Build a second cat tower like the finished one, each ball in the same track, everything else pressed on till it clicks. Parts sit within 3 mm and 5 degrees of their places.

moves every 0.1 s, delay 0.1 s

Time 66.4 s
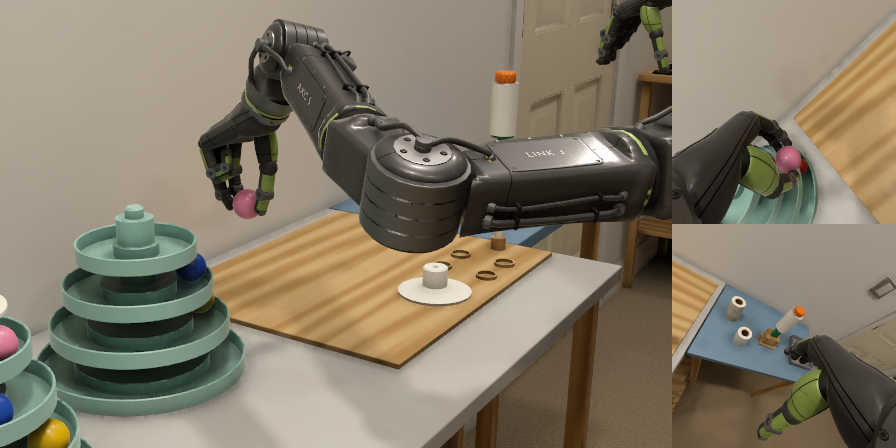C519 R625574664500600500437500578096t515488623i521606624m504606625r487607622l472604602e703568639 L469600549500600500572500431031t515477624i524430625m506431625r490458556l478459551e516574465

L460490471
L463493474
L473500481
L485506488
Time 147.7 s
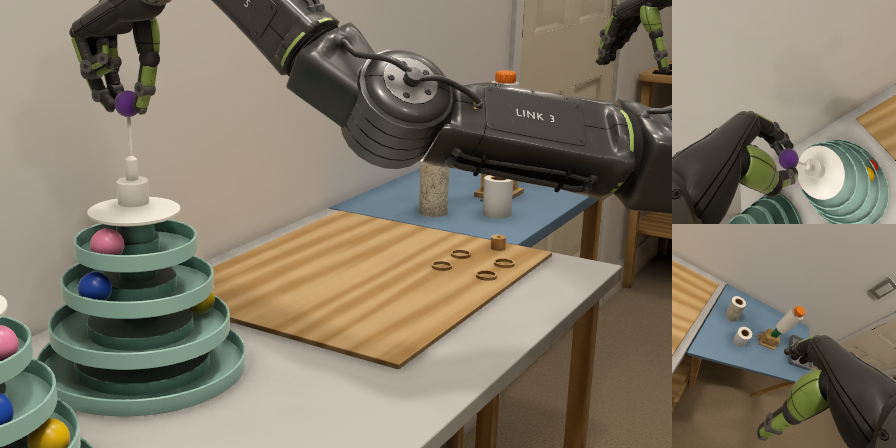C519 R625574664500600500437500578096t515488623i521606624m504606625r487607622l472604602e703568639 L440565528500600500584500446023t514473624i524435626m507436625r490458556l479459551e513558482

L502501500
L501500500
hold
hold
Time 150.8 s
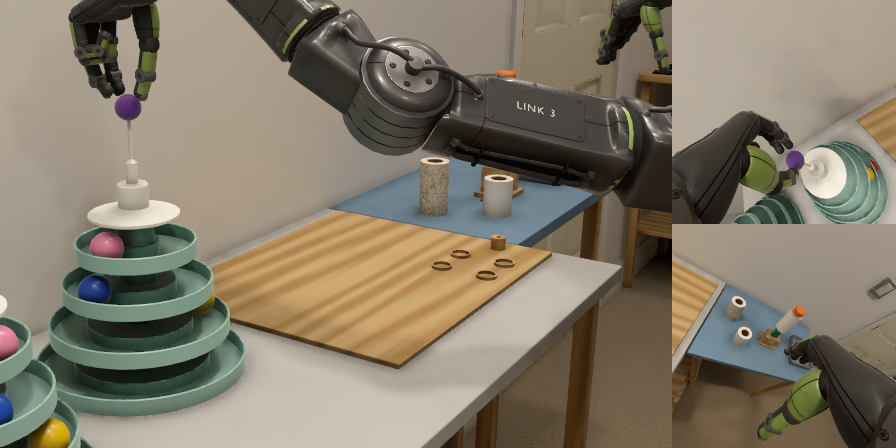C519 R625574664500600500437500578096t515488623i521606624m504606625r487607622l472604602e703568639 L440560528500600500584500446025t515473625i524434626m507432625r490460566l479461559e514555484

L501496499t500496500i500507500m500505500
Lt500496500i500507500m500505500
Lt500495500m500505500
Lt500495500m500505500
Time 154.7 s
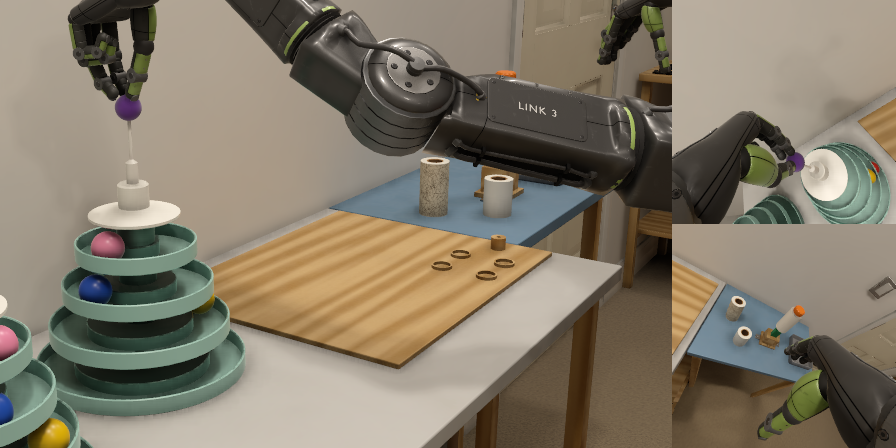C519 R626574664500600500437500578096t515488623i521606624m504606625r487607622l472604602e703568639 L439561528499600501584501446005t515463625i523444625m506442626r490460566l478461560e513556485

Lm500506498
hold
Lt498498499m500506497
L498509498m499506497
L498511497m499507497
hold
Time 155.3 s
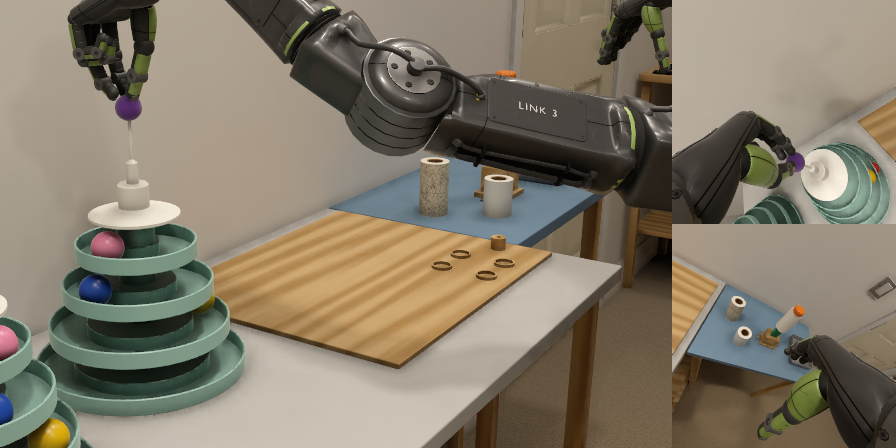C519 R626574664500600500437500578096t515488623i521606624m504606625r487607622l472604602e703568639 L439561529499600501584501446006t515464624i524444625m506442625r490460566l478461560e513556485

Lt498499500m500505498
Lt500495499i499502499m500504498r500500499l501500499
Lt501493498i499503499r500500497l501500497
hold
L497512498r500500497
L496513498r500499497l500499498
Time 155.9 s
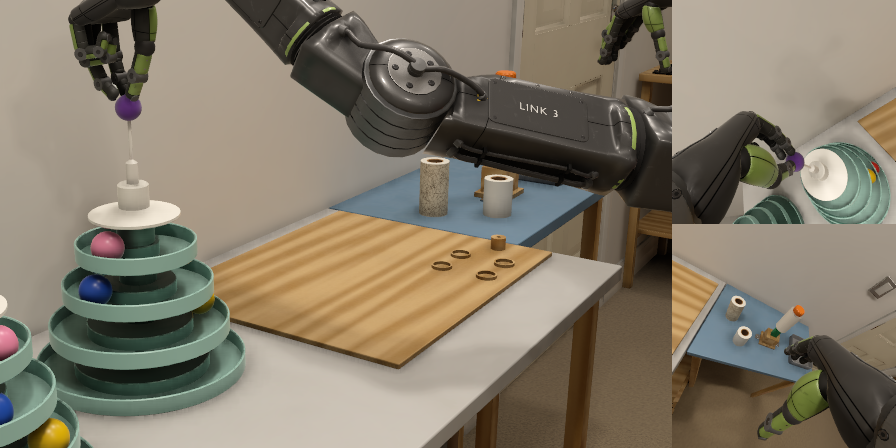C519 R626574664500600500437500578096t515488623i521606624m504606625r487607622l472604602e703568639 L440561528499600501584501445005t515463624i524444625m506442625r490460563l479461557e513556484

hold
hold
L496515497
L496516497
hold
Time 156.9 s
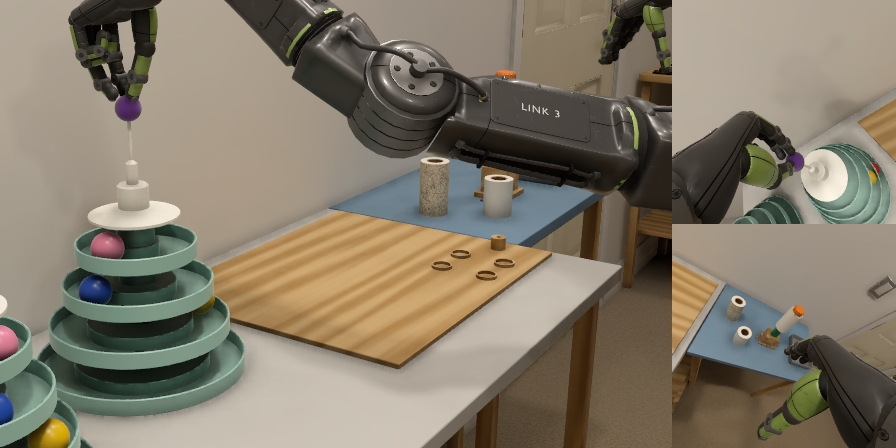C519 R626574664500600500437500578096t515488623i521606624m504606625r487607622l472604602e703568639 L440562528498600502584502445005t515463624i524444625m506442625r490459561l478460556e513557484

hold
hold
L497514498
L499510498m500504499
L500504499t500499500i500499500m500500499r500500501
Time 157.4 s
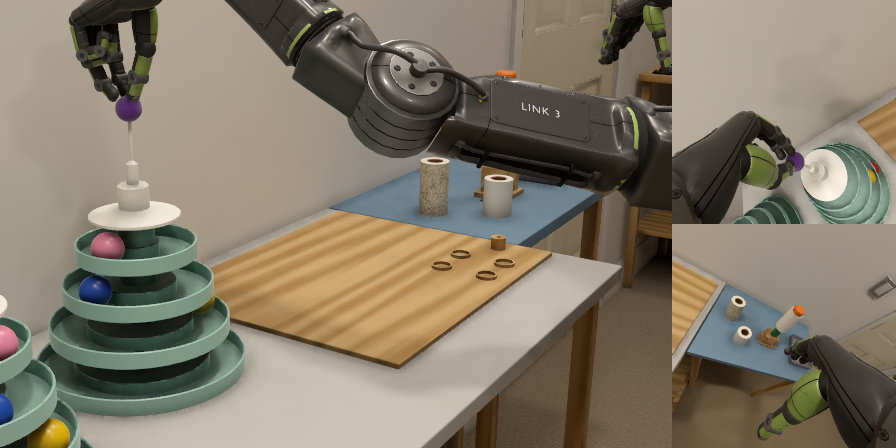C519 R626574664500600500437500578096t515488623i521606624m504606625r487607622l472604602e702568639 L440562528499600501584502445005t515463624i524444625m506442625r490459561l478460556e513557484

L502499499t500508500i501490500m500492500r500501503l500500502
L502497499t500515501i500485500m500487500r500501505
Lt500517501i500485500m500487501r500501503
Lt500510500r500500502l500500502
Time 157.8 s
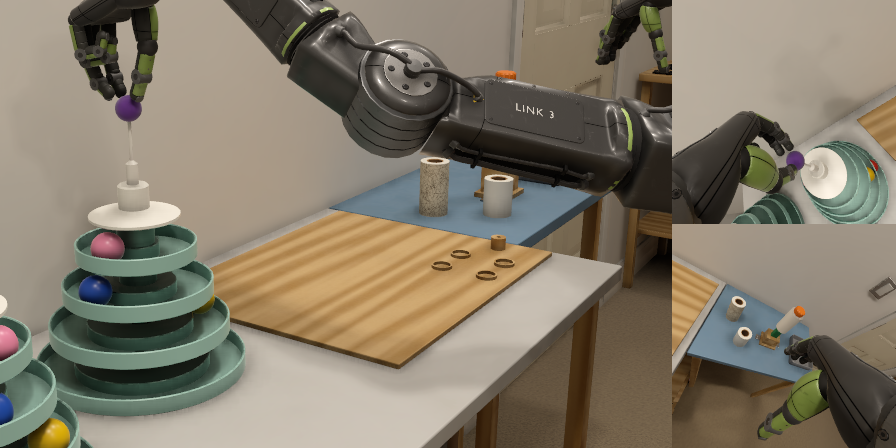C519 R625574664500600500437500578096t515488623i521606624m504606625r487607622l472604602e703568639 L440561528500600500584500446025t515472624i524433625m506432625r490460565l478460557e513556485

L502498500t500504500i500497500
L501500500
L501502501l501501501
L501504500
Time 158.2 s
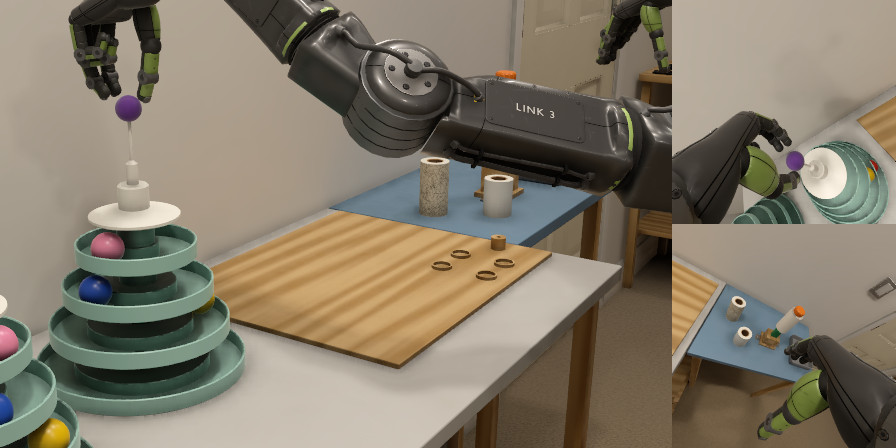C519 R625574664500600500437500578096t515488623i521606624m504606625r487607622l472604602e703568639 L440562528500600500584500446036t515479624i524428625m506428626r490460566l478460559e513556485

L501505500
L501506500
L502506500t500494500i500505500m500505500
L502505499
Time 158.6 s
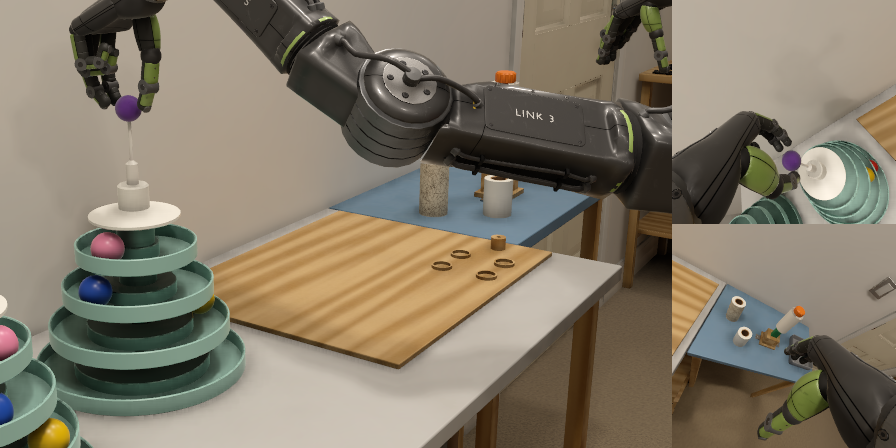C519 R625574664500600500437500578096t515488623i521606624m504606625r487607622l472604602e703568639 L440565529500600500584500446036t515479625i524428625m506428626r490460566l479461560e513558483

L501503499i500505500m500506500
Lt500495500i500505500m500506500
L501500500t500501500i500505500m500506500
Li500499500m500503500
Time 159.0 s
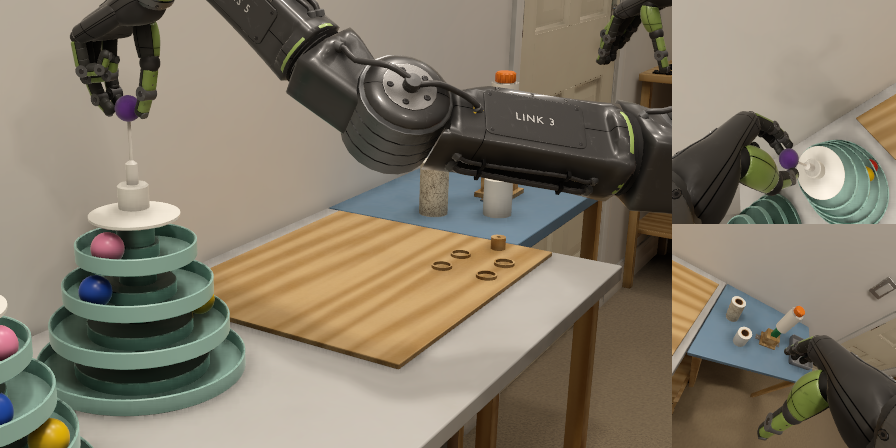C519 R625574664500600500437500578096t515488623i521606624m504606625r487607622l472604602e703568639 L440566529500600500584500446025t515474625i524434626m506434626r490460566l479461560e513559482

Lt500492498i499502499m500502498l500500499
Lt501484497i499504499m500503498r500500497l500500498
Lt501486497i499505499l501500497
L502498499m500505498r500500497
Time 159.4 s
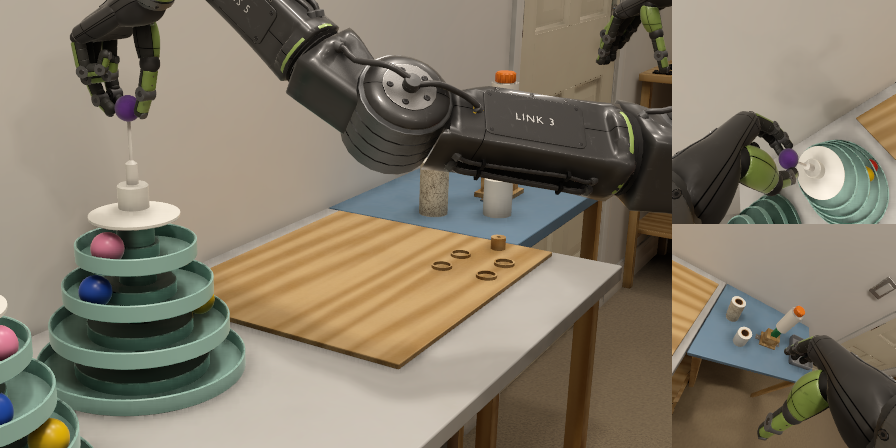C519 R625574664500600500437500578096t515488623i521606624m504606625r487607622l472604602e703568639 L440566529500600500584500446024t515473624i524434625m506435625r490460564l479461558e513559482

L502497500i499507498m500506498r500500497l501499497
L501496500t501489497r500500497
L502495500r500500497l500500498
Lt501487497m499507498r500500497l500500498
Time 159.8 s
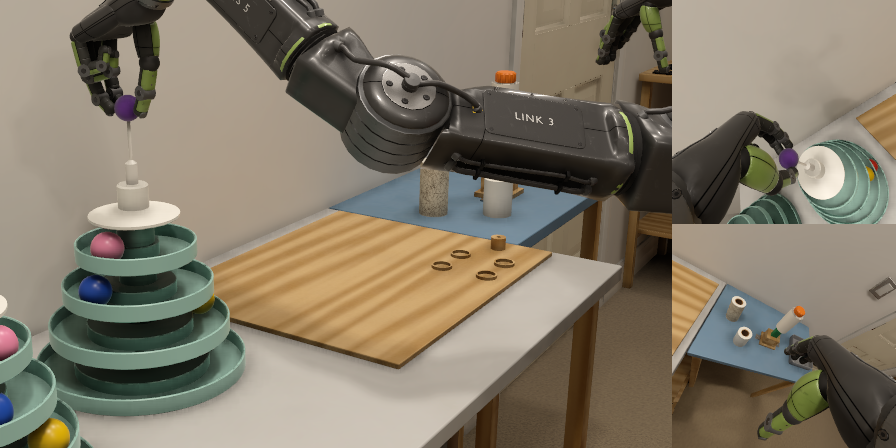C519 R625574664500600500437500578096t515488623i521606624m504606625r487607622l472604602e703568639 L440566529500600500584500446023t515473624i524434625m507435625r490460561l479460555e513559482

Lt501486496i499507498l500500498
Lt502484496i499508498m500508497r500499497l500499498
Ll500499498
hold
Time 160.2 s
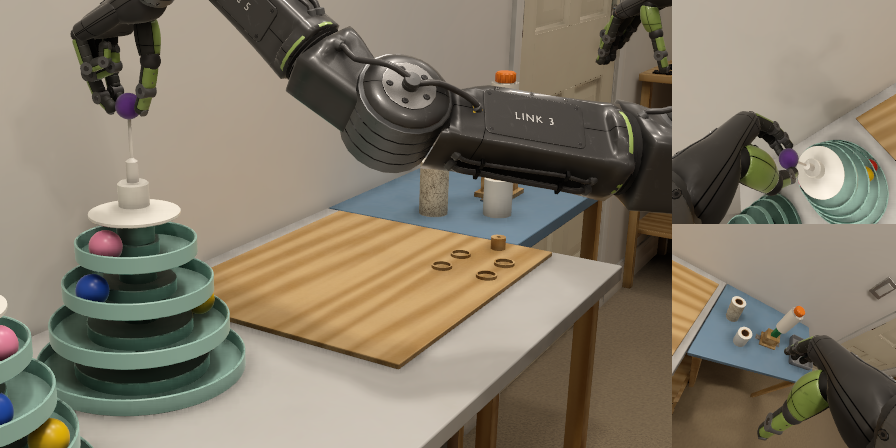C519 R625574664500600500437500578096t515488623i521606624m504606625r487607622l472604602e703568639 L440565529500600500584500446023t515473624i524434625m506435625r490460558l479460552e513559482

L501495500r499499499l500499499
L502493500
L502492500
L502492499m499507497r500498499
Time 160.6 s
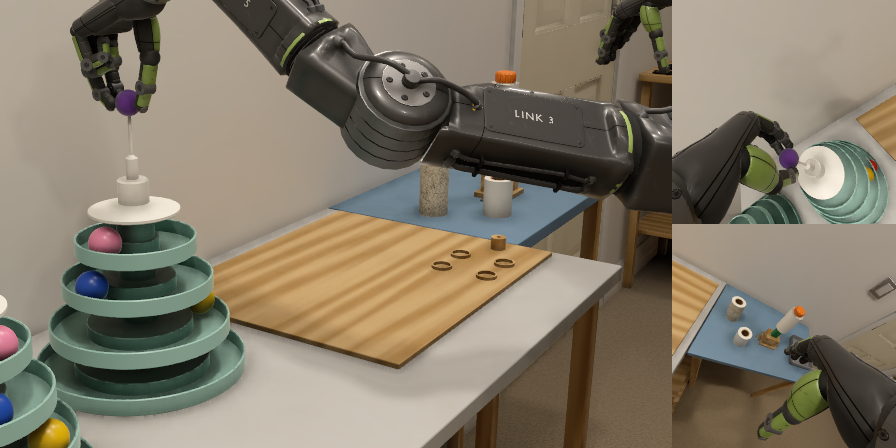C519 R625574664500600500437500578096t515488623i521606624m504606625r487607622l472604602e703568639 L440564529500600500584500446023t515473624i524434625m507435625r490459556l478459551e513558483

hold
hold
L501501500
L501503500
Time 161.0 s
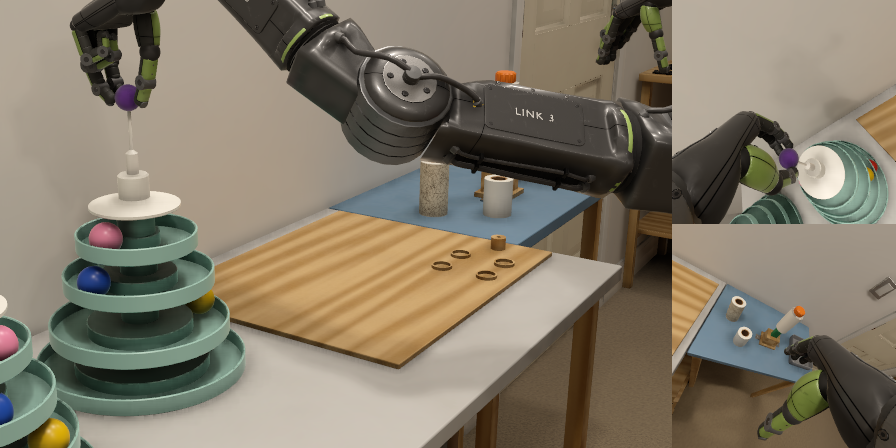C519 R625574664500600500437500578096t515488623i521606624m504606625r487607622l472604602e703568639 L440563529500600500584500446023t515473624i524434625m506435625r490457556l478458551e513557484

L501504500
L502503500
L502503499
L501502499
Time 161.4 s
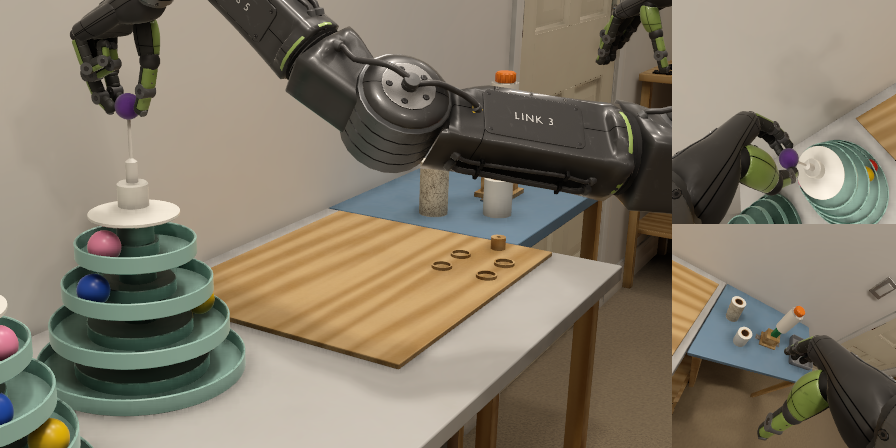C519 R625574664500600500437500578096t515488623i521606624m504606625r487607622l472604602e703568639 L440566529500600500584500446023t515473624i524434625m506435625r490457556l478458551e513559482

hold
hold
hold
L501498500
hold
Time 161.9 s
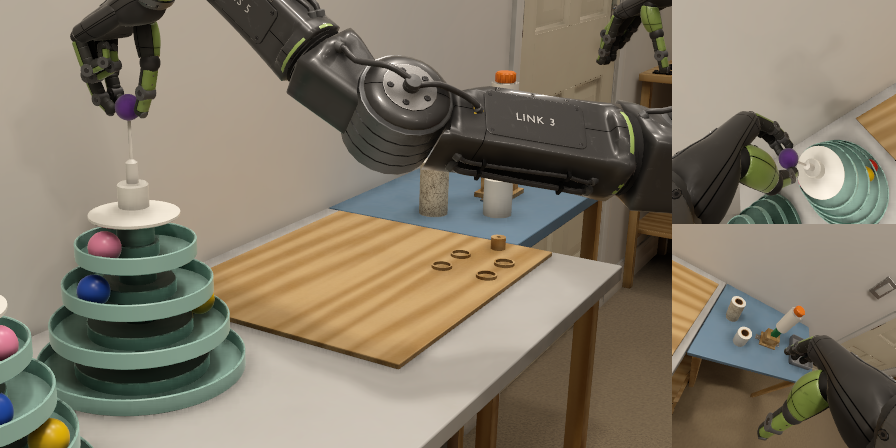C519 R625574664500600500437500578096t515488623i521606624m504606625r487607622l472604602e703568639 L440566529500600500584500446023t515473624i524434625m506436625r490457556l478458551e513559482

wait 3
L501498500
hold
hold
Lt500485496m500506498
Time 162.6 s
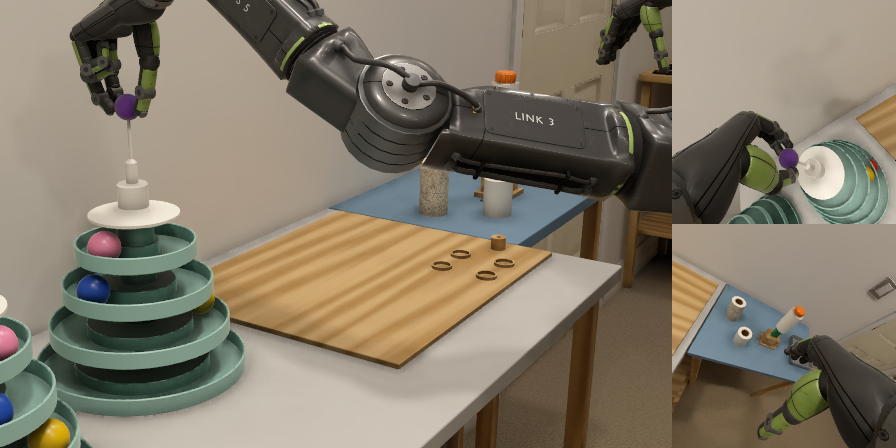C519 R625574664500600500437500578096t515488623i521606624m504606625r487607622l472604602e703568639 L440566529500600500584500446023t515473624i524434625m506436625r490457556l478458551e513559483

L502500499t500493498i499504499m500503499
L501501499t500501500i500499500m500499500
L501501499t500502500i500497500m500498500
L501501500t500504500i500495500m500496500
Lt500505500i500494500m500493500r500502502l500501501
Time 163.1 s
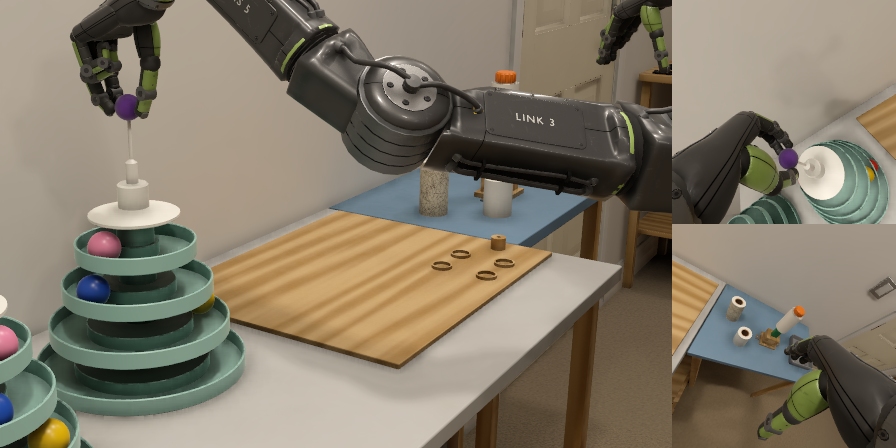C519 R625574664500600500437500578096t515488623i521606624m504606625r487607622l472604602e703568639 L440566529500600500584500446026t515474625i524433625m506434625r490457556l478458551e513560482

Lt500504500i500497500r500501504l501503503
Lt500502500m500497500r500503505l501502505
Lr500501506l500501503
Ll500500502
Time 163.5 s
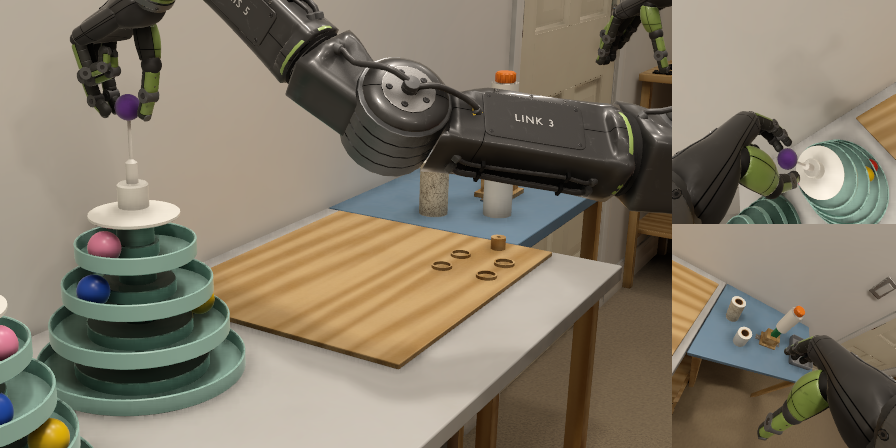C519 R625574664500600500437500578096t515488623i521606624m504606625r487607622l472604602e703568639 L440567529500600500584500446036t515479624i524428625m506428625r490459559l479461554e513560482

Lt500499500r500500504l500500502
Lr500500502
L501497499r500500502
L501492499l501500502
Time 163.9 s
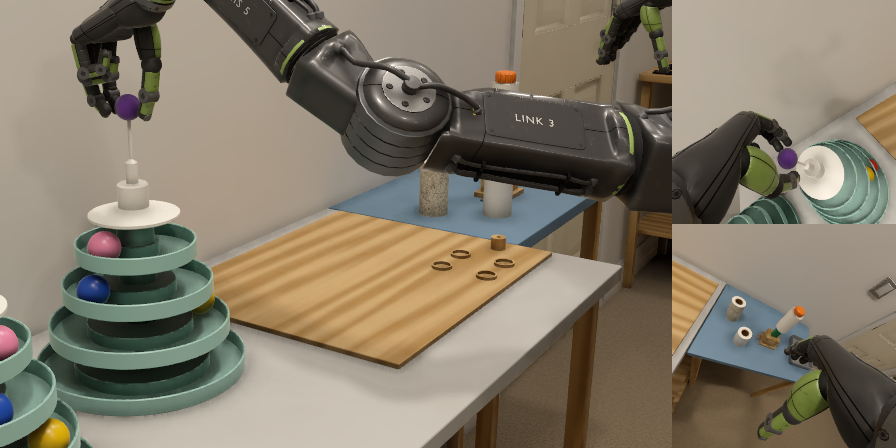C519 R625574664500600500437500578096t515488623i521606624m504606625r487607622l472604602e703568639 L440567529500600500584500446035t515478624i524428625m506428625r490460565l478461557e513560482

L502487500r500500501
L504481498500499500500r500500501
L507476495500498500500l500500501
L516480488500496500500
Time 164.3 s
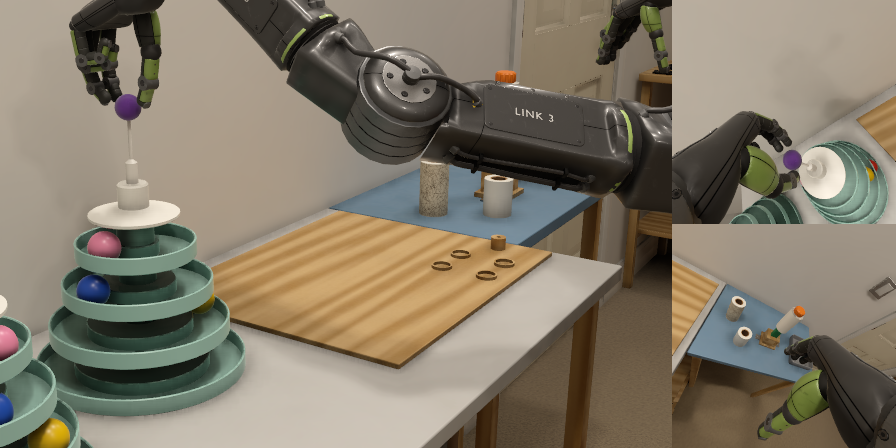C519 R625574664500600500437500578096t515488623i521606624m504606625r487607622l472604602e703568639 L440562528500600500584500446035t515478624i524428625m506428625r490460566l479461559e513557484

L527488478500493500500
L534499470500490500500
L538509467500488500500
L538519469499488499500
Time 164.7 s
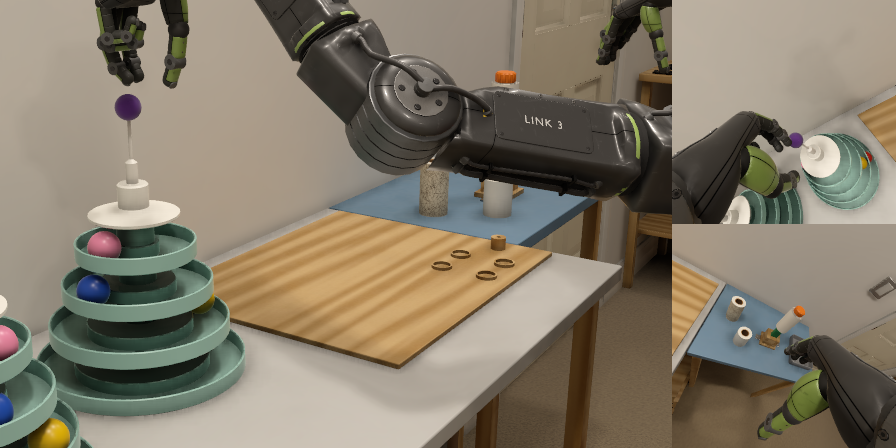C519 R625574664500600500437500578096t515488623i521606624m504606625r487607622l472604602e703568639 L450557520500600500589501455035t515478624i524428625m506428625r490460566l479461559e515560474

L535525472499490499500
L527526480500493499500
L516523489500496499500
L507516496500498499500
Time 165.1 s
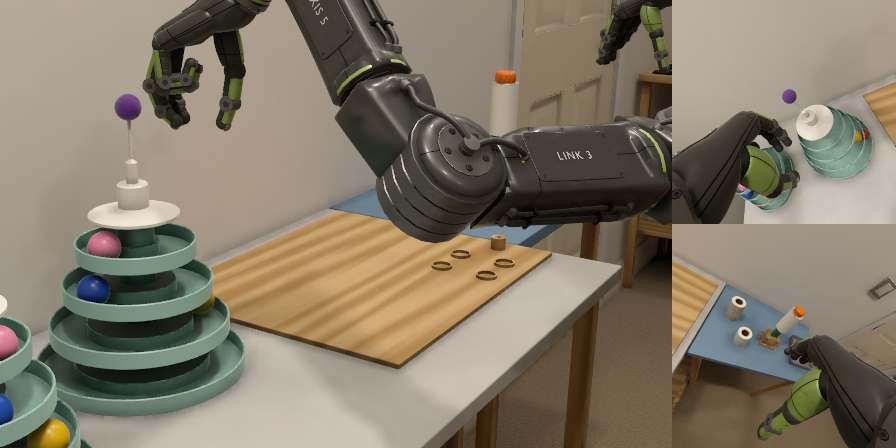C519 R625574664500600500437500578096t515488623i521606624m504606625r487607622l472604602e703568639 L464566508499600500595501469035t515478624i524428625m506428625r490460566l479461559e522568454

L502507499
hold
hold
hold
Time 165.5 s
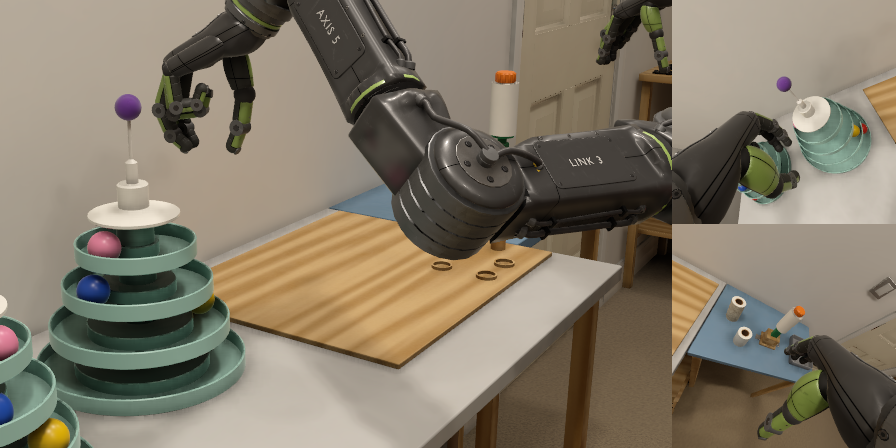C519 R625574664500600500437500578096t515488623i521606624m504606625r487607622l472604602e703568639 L465571507500600500596500471035t515478624i524428625m506428625r490460566l479461559e524570451

L501498501
L501498502 B500500501
L501499503 B500501502
L502499505500501500500 B500501504
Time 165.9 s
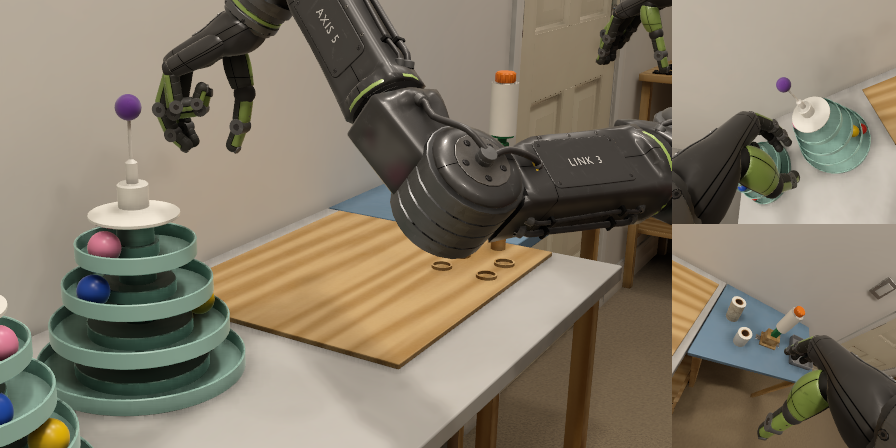C519 R625574664500600500437500578096t515488623i521606624m504606625r487607622l472604602e703568639 L465571507500600500596500471035t515478624i524428625m506428625r490460566l479461559e524569451

L501499506 B500501505
L501499507500501500500 B500502506
L502499509500501501500 B500502506
L502499511500502501500 B500502508
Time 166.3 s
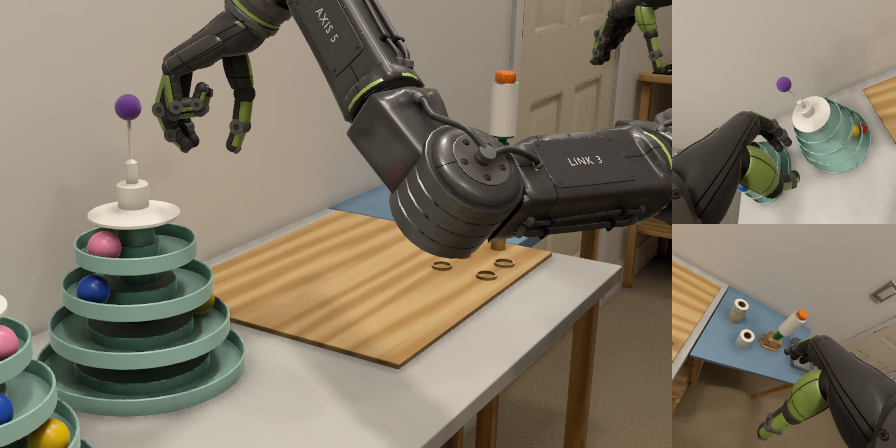C519 R622574663500600500436500577096t515488623i521606624m504606625r487607622l472604602e700568639 L465571507500600500596500471035t515478624i524428625m506428625r490460566l479461559e524569451

L502499512500502500500 B501502509
L502499513500502500500 B501503510
L502499515500502500500 B500503511
L503499516500502500500 B500503512
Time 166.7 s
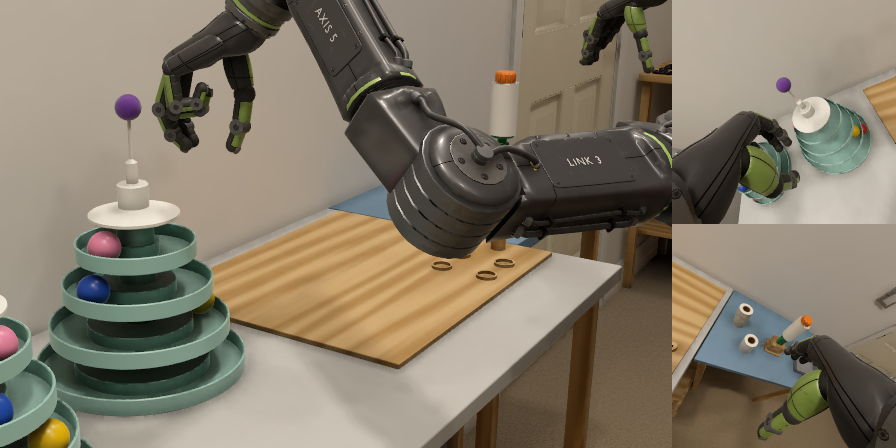C519 R617574662500600500434500575096t515488623i521606624m504606625r487607622l472604602e696568640 L465571507500600500596500470035t515478624i524428625m506428625r490460566l479461559e523569450

L503498516500503500500 B500504513
L503498519500503500500e495494510 B500504514
L503499520500503500500 B500504515
L503498521500503500500 B501504515
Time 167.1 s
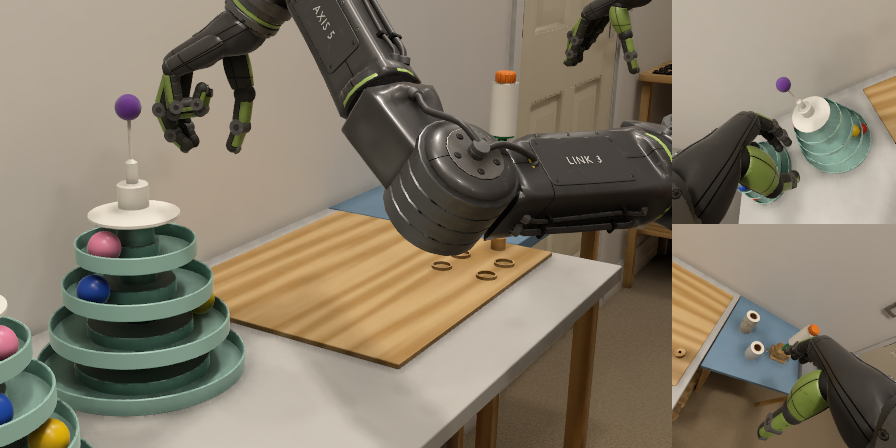C519 R610574660500600500431500572096t515488623i521606624m504606625r487607622l472604602e690568641 L465571507500600500596500471035t515478624i524428625m506428625r490460566l479461559e522568448

L503499523500503500500 B501505516
L503499523501503500500 B500505517
L503499524501504500500 B500505518
L504498525500504500500 B501505519
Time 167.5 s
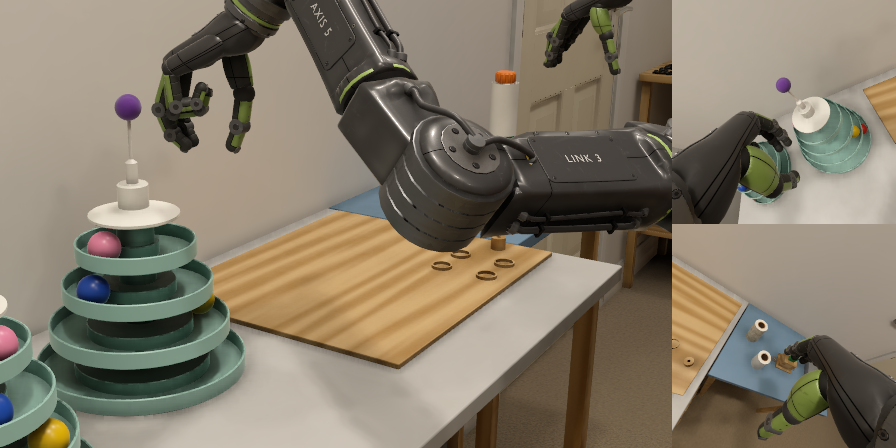C519 R601574658500600500427500568096t515488623i521606624m504606625r487607622l472604602e683568643 L465571507500600500596500471035t515478624i524428625m506428625r490460566l479461559e521566446

L504499526500504500500 B501505520
L504500527500504500500 B500505521
L504499528500504501500 B500506521
L505498528500504501500 B501506521
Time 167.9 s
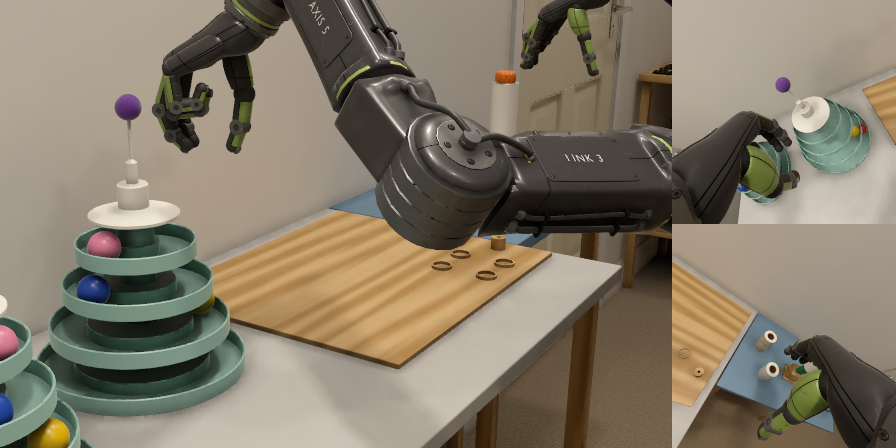C519 R591574654500600500423500564096t515488623i521606624m504606625r487607622l472604602e673568644 L466571508500600500596499471035t515478624i524428625m506428625r490460566l479461559e520565445

L504498529500505500500 B501506522
L503499530500505500500 B500506523
L504499531501504500500 B500507523
L505498530501504500500 B501507523
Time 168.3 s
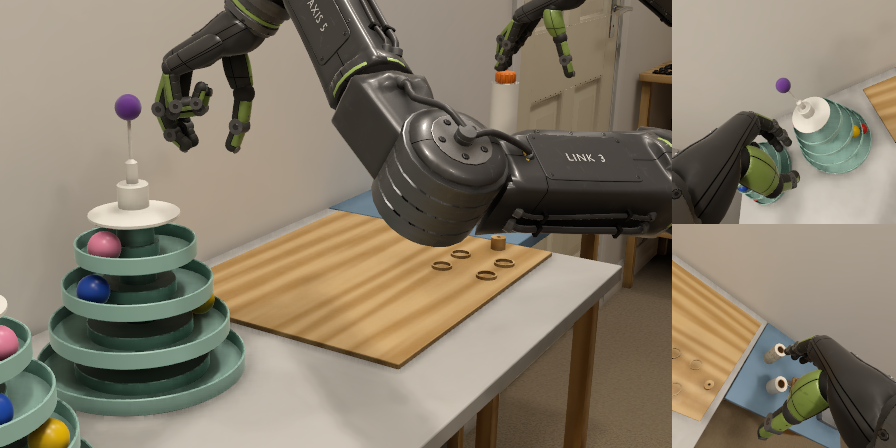C519 R580574649500600500419500558096t515488623i521606624m504606625r487607622l472604602e663568644 L465571507500600500596500470035t515478624i524428625m506428625r490460566l479461559e520564444

L505498531500505500500 B501506523
L504499532500505500500 B501506524
L505499533500505500500e493495520 B500507525
L505499533500505500500e494495519 B500507525
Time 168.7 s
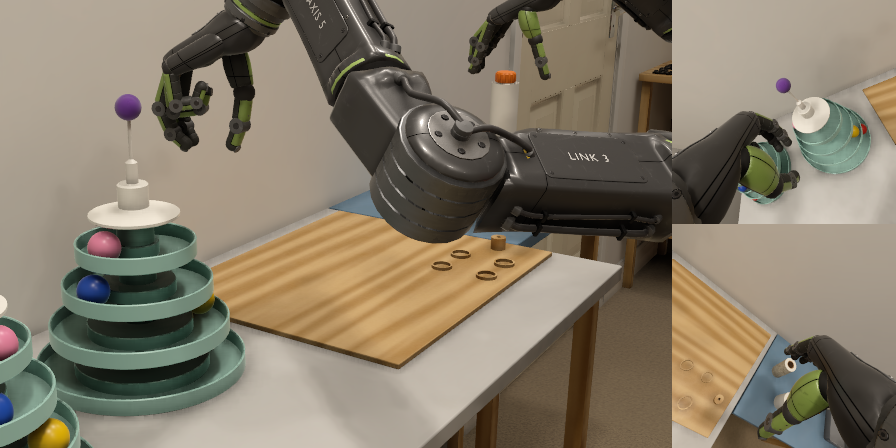C519 R568574642500600500415500552096t515488623i521606624m504606625r487607622l472604602e652568644 L465571508500600500596500471035t515478624i524428625m506428625r490460566l479461559e519563443

L505499532501505501500 B501507524
L504499532500505501500 B501507524
L503499533500505500500 B500507525
L504499533500505500500 B500507525
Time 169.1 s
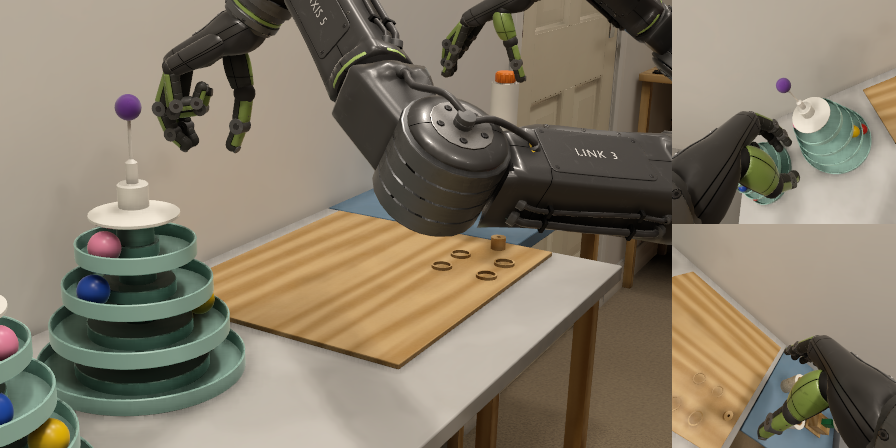C519 R557574635500600500411500546096t515488623i521606624m504606625r487607622l472604602e640568643 L465571508500600500595500470035t515478624i524428625m506428625r490460566l479461559e519561441

L506498532500505500500 B501507525
L505498532500505500500 B501506524
L504499533501505500500 B501506524
L504499533501505500500 B500507524
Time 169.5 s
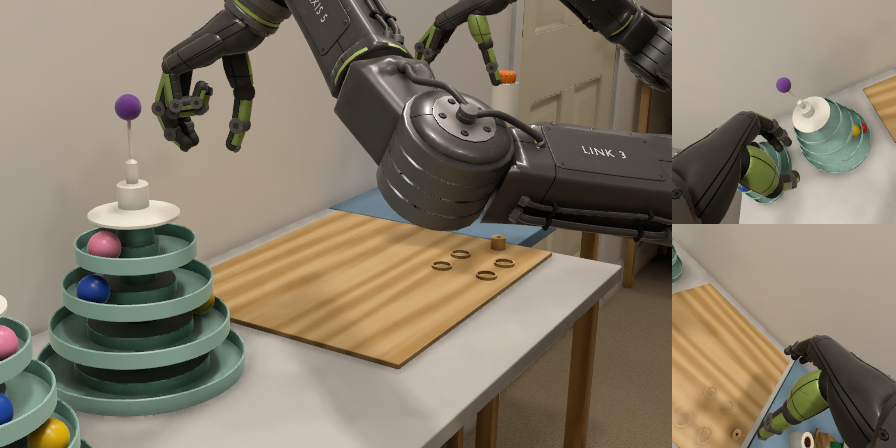C519 R546574626500600500408500539096t515488623i521606624m504606625r487607622l472604602e628568641 L465571508500600500595499470035t515478624i524428625m506428625r490460566l479461559e520560441

L505499531500505501500e496493522 B500507524
L505499530500504501500 B501507524
L505498530501504500500 B501506524
L503499530500505500500 B500506523
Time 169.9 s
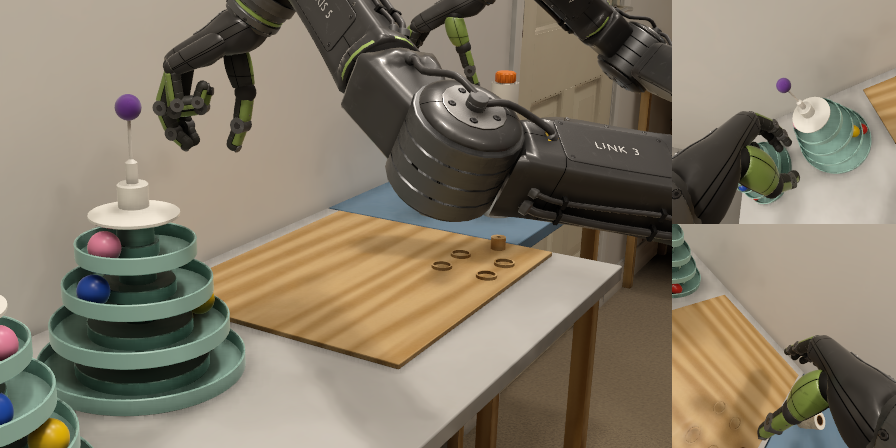C519 R537574618500600500405500532096t515488623i521606624m504606625r487607622l472604602e617568638 L466571507500600500596500471035t515478624i524428625m506428625r490460566l479461559e522558440

L504499530500505500500 B500506522
L505499529500504500500 B501506522
L504499527501504500500 B501506522
L503499527501504500500 B500506521
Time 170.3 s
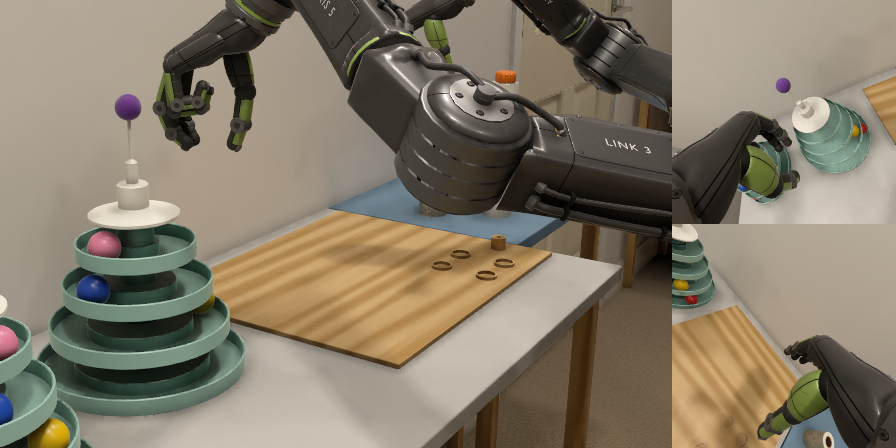C519 R528574609500600500403500525096t515488623i521606624m504606625r487607622l472604602e607568635 L466571508500600500596499471035t515478624i524428625m506428625r490460566l479461559e523557441

L503499526500504501500 B500506520
L504498525500504501500 B501505519
L504499524500504500500 B501505519
L503499523500504500500 B500505518
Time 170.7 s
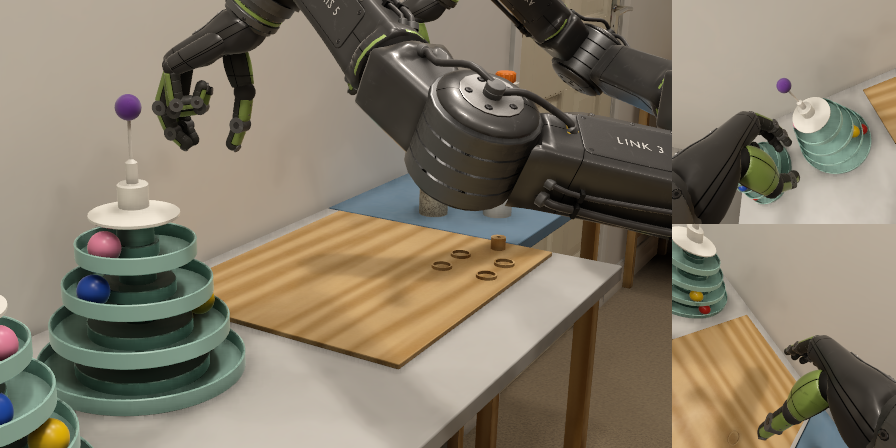C519 R521574601500600500402500519096t515488623i521606624m504606625r487607622l472604602e598568631 L466571507500600500596500471035t515478624i524428625m506428625r490460566l479461559e526556441

L503499522501503500500 B500505517
L504498520501503500500e500495516 B500504516
L503499519500503501500 B501504516
L503499519500503501500 B501504515
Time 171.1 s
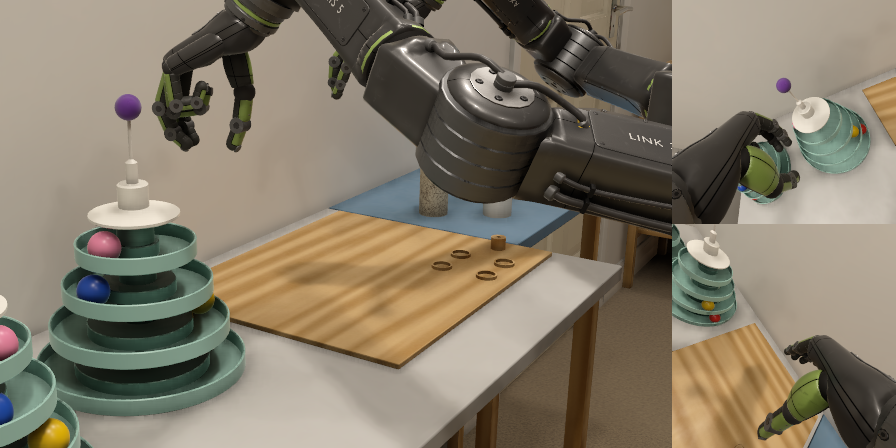C519 R515574593500600500401500514096t515488623i521606624m504606625r487607622l472604602e590568628 L466571507500600500596500471035t515478624i524428625m506428625r490460566l479461559e528555442

L503500518500503500500 B500504513
L502499515500503500500 B500504512
L503498514 B500503512
L503499513501502500500 B500503511
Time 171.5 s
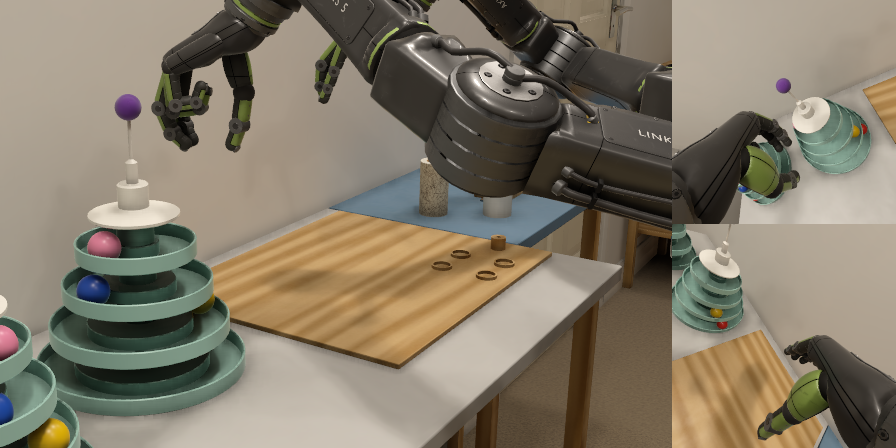C519 R511574587500600500401500510096t515488623i521606624m504606625r487607622l472604602e584568624 L465571507500600500596500470035t515478624i524428625m506428625r490460566l479461559e530554443

L503499512 B500503510
L502499511500502500500 B501502509
L501499509 B501502508
L502499508500501500500 B500502506
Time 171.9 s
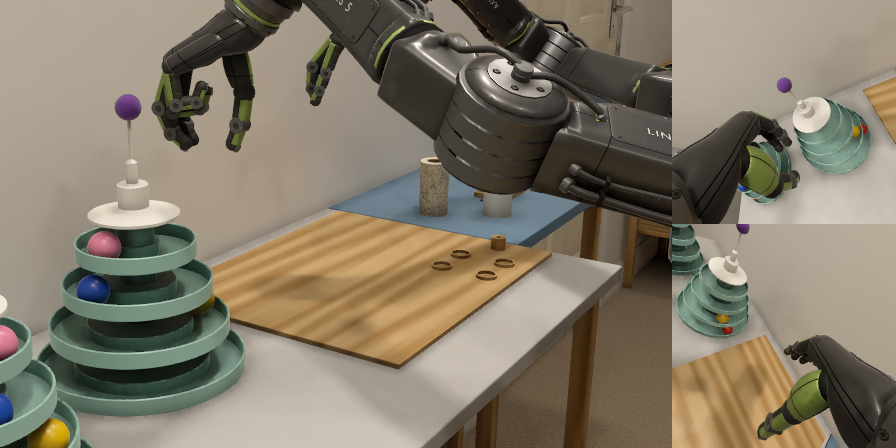C519 R508574583500600500400500507096t515488623i521606624m504606625r487607622l472604602e580568622 L465571507500600500596500471035t515478624i524428625m506428625r490460566l479461559e531553443

L502499506500501500500 B500502505
L502498504 B500501505
L502498503
L502499502500501500500 B500500502
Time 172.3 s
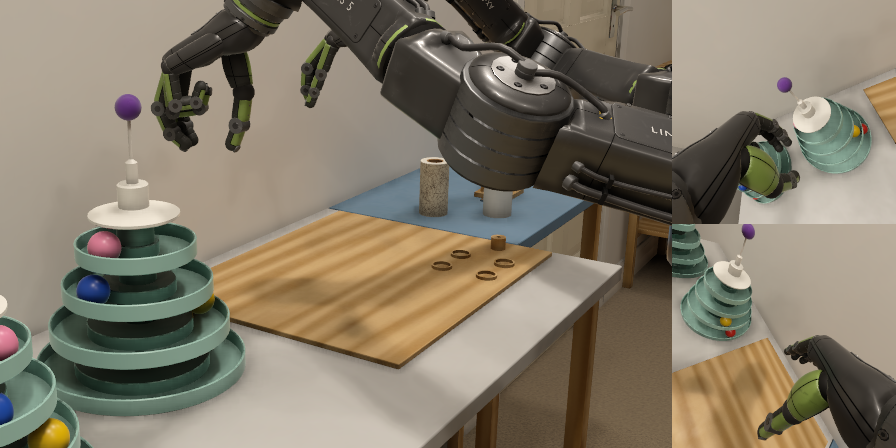C519 R507574580500600500400500505096t515488623i521606624m504606625r487607622l472604602e578568620 L465571507500600500596500471035t515478624i524428625m506428625r490460566l479461559e532553444

hold
L501499499
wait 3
Lt500502501i499497501m500502499
Lt500510501i498488502m499513492
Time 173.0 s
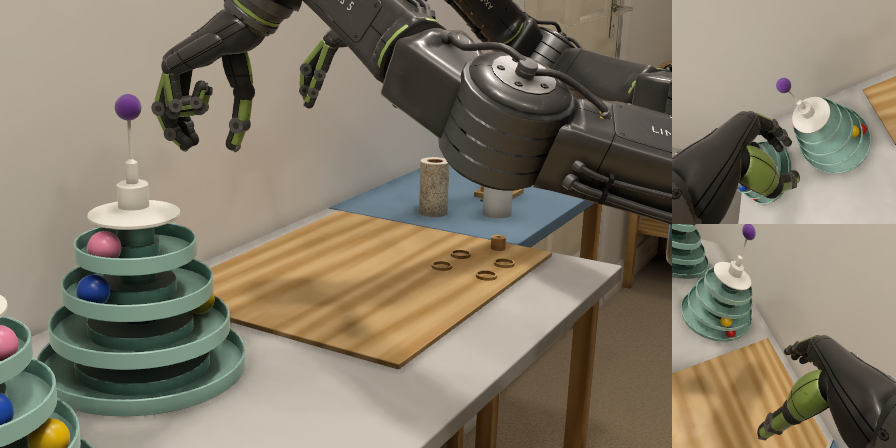C519 R507574580500600500400500505096t515488623i521606624m504606625r487607622l472604602e577568620 L466571507500600500596499471035t515478624i524428625m506428625r490460566l479461559e533553444

Lt500522501i496476501m499525475
Lt500529499i493472498m500523461
Lt500525497i494479496m501515463
Li495489497m501505477
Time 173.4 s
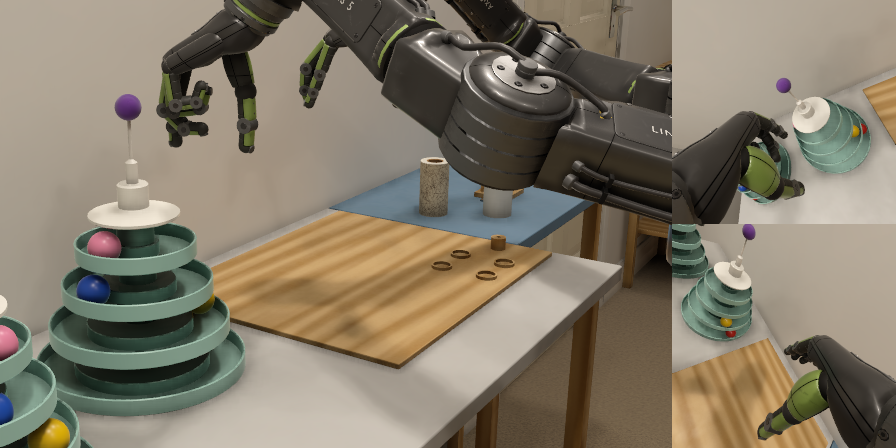C519 R507574580500600500400500505096t515488623i521606624m504606625r487607622l472604602e577568620 L466571507500600500596499471054t515498626i520405627m505452601r490460566l479461559e533553444

Lm501501489
Lm500500494
hold
hold
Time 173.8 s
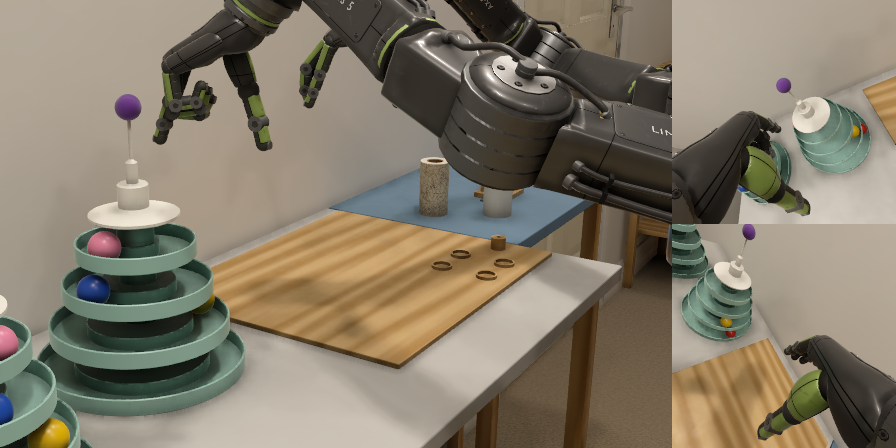C519 R507574580500600500400500505096t515488623i521606624m504606625r487607622l472604602e577568620 L466571507500600500596499471072t515512623i515395624m506456576r490460566l479461559e533553444

Ri499500500m500493500r500499500
Ri497500500m500467494r500480501l501492504
Ri495500500m501444473r501448487l503463506
Ri495500500m502448457r502437457l507439486
